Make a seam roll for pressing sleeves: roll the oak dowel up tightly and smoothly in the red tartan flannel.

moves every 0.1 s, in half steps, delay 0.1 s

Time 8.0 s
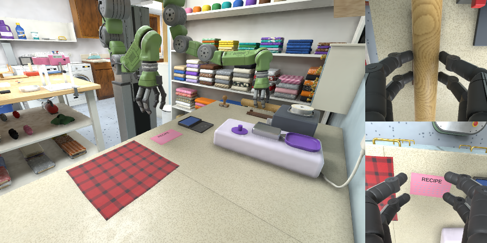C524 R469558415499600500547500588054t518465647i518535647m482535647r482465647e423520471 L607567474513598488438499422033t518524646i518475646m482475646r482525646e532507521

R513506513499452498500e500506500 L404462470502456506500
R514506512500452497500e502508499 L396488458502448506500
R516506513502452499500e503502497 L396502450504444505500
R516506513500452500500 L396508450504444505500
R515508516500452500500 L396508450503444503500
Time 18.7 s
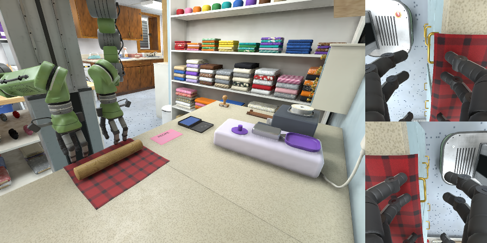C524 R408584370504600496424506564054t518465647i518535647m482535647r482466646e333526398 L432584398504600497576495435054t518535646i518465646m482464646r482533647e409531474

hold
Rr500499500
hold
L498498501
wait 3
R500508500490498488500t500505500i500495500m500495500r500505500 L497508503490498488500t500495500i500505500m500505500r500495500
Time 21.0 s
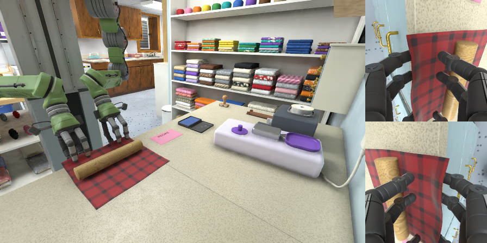C524 R415582363542584465435555553031t518477647i518524647m482524647r482479647e313526398 L439582393541584465565445447031t518523647i518476647m482476647r482523647e410532492

Rt500501500i500499500m500499500r500501500 Li500505500m500505500
Rt500504499i500493498m500493498r500508498 Lt500495498i500506498m500507498r500493498
Rt500502500i500498500m500498500r500502500 Lt500497500i500502500m500502500r500498500
Rt500505500i500495500m500495500r500504500 Lt500495500i500505500m500505500r500495500
Ri500497501m500497501r500503501 Li500503501
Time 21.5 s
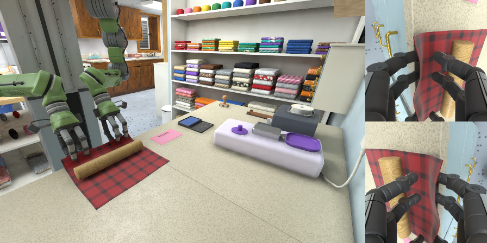C524 R415582363541584465435554553020t518482646i518518646m482518646r482484646e314526398 L439582392542584465565445447018t518516646i518482646m482482646r482517646e410532491

Rt500505500i500496500m500496500r500504500 Lt500495500i500504500m500504500r500495500
Rt500505500i500495500m500495500r500505500 Lt500495500i500505500m500505500r500495500
Rt500505500i500495500m500495500r500505500 Lt500495500i500505500m500505500r500495500
Rt500505500i500495500m500495500r500505500 Lt500495500i500505500m500505500r500495500
Rt500505500i500495500m500495500r500505500 Lt500495500i500505500m500505500r500495500
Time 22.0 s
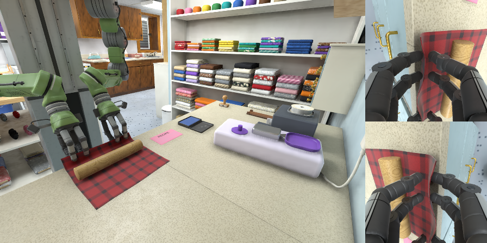C524 R415582363541584464435554553007t518489646i518512647m482512647r482489647e314526398 L439582392542584465565445447004t518509647i518489647m482489647r482510647e410532491

Rt500505500i500495500m500495500r500505500 Lt500495500i500505500m500505500r500495500
Rt500505500i500495500m500495500r500505500 Lt500495500i500506500m500505500r500495500
Rt500505500i500494500m500495500r500505500 Lt500494499i500507499m500506499r500494499
Rt500506499i500493499m500493499r500506499 Li500508499m500507499r500493499
Rt500507499i500492499m500492499r500507499 Lt500497498i500503498m500508498
Rt500505497i500493497m500494497r500506497 Lt500490495i500513494m500513494r500488494
Rt500513494i500483492m500484492r500517492 Lt500483491i500523488m500522488r500478488
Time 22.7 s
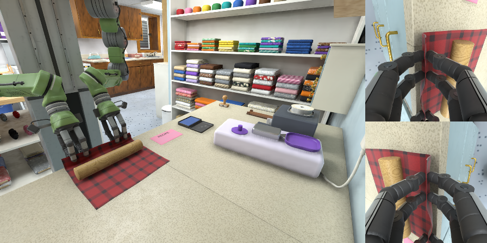C524 R415582363541584465435554553000t518494649i518509649m482508649r482493649e314526398 L439582392542584465565445447000t518506648i518491648m482491649r482507649e410532491

Rt500520490i500473486m500474486r500526486 Lt500478488i500530483m500529482r500471482
Rt500523488i500470483m500470483r500530483 Lm500529483
R500500500501500502500 L502498499503500503500r500471483
R508494494510500512500 L509494492512500511500t500479489
R516486487519502523500 L517488486520500522500
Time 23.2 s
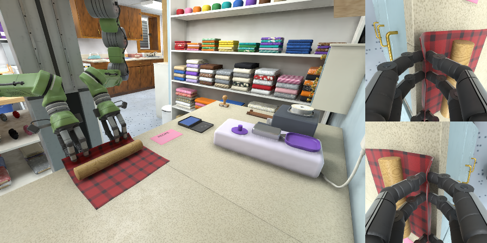C524 R415582363540585465434553554000t518494648i518508648m482507648r482494648e316526399 L439581392540585466566448446000t518505648i518491648m482492648r482507648e409532489

R522478482525502528500 L522480482525502531500
R523472481528500531500 L525472480526502533500
R528468477526500533500 L530468476527502530500
R532466476526502533500 L533468474527502530500
R536470471525502531500 L536470471527502530500
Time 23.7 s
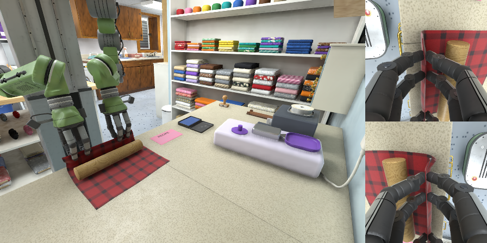C524 R420576359516598486425521563000t518495648i518508648m482507648r482494648e343527394 L445576387516598487575480437000t518504647i518491648m482491648r482507648e412530464

R539474469525502531500 L539474469525500531500
R540476467524502530500 L539478466524500530500
R540480467523502528500 L539482466523502528500
R537488470519502523500 L539488469519502523500
R534496472515502519500 L537494470515502519500
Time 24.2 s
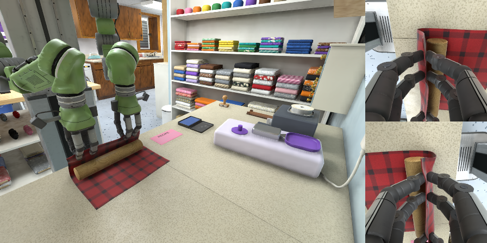C524 R430570350489599509425486565000t518495648i518508648m482508648r482494648e372517380 L455570379489599509575514435000t518504647i518491648m482491648r482506648e427518439

R528500477511502514500 L531500478511502514500
R522500482508500509500 L522500482506502508500
R514502489 L517502489503500503500
R509502492 L512502493
R505500496 L506500498
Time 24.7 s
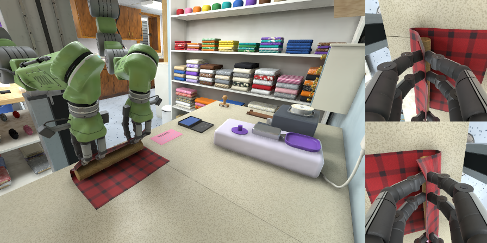C524 R437570345480597517427474564000t518495648i518508648m482508648r482494648e382512373 L462570373480596517572527436000t518503647i518490648m482491648r482506648e435513429

L500498500
hold
hold
hold
hold
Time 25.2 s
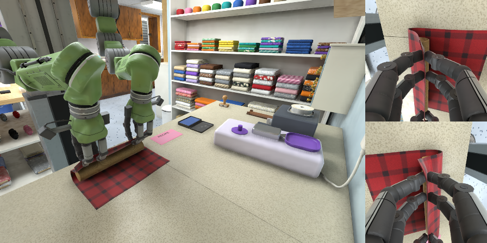C524 R437570344480597516427474564000t518495648i518508648m482508648r482494648e382512373 L462570373480597517572526436000t518503647i518490648m482491648r482506648e435513428

hold
hold
hold
hold
hold
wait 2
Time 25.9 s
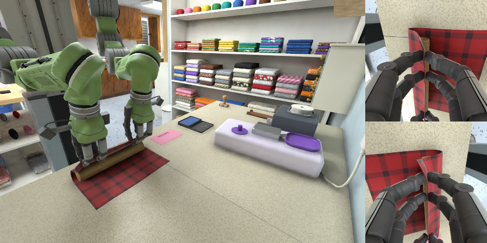C524 R437570344480597516427475564000t518495648i518508648m482508648r482494648e382512373 L462570373480597517572526436000t518503647i518490648m482491648r482506648e435513428

hold
hold
hold
hold
hold
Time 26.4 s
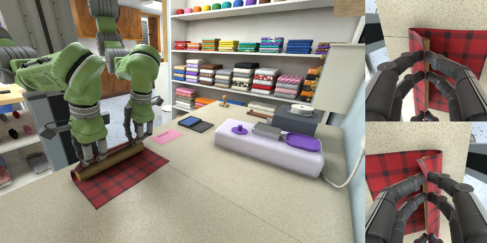C524 R437570344480597516427475564000t518495648i518508648m482508648r482494648e382512373 L462570373480597517572526436000t518503647i518490648m482491648r482506648e435513428

R501498502t500519489i500472484m500472484r500527484 L498500501502498499500t500482490i500529484m500527484r500474485
R504498499502498499500t500507494i500486491m500486491r500513491 L500500500502496499500t500495495i500515491m500514491r500487492
R506500495498496494500t500491498i500505497m500505497r500493497 L503500497496498495500t500511499i500496497m500496497r500507498
R508502494492498491500t500483499i500515498m500515498r500483498 L506500495492500491500t501519499i500487498m500487498r500517499
R505502496490500488500t500482500i500517500m500517500r500481500 L506502498490500488500t501520501i500484500m500485500r500519501
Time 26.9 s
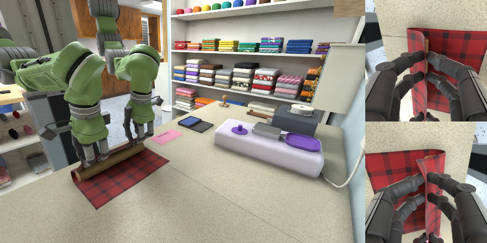C524 R439571343484598514425478563007t518487646i518511645m482511646r482490645e382513373 L463571372483597515574522437008t518512646i518489645m482489645r482511645e434514429

R503502497490500488500t500497501i500505501m500505501r500494501 L504500499489500486500t500503500i500496501m500496501r500505501
R500500500492500491500t500500501i500502501m500502501r500498501 L500500500t500500501i500498500m500498500r500502500
Rt500496500i500505500m500504500r500496500 L500500500497500497500t500503500i500496500m500495500r500504500
Rr500494500 Li500493500
hold
